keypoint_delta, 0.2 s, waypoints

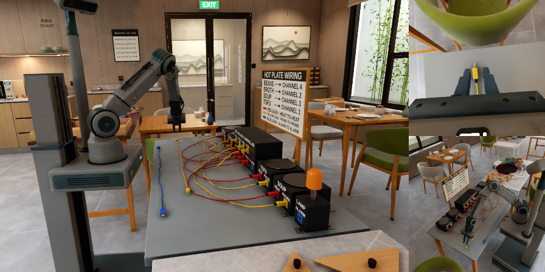R -186 367 1637, -6 87 49, 99 -1 13, 23. Base. Camera 441, -1 24 97, 100 3 0

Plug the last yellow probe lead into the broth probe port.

R497505500497498499497499501 B500500500
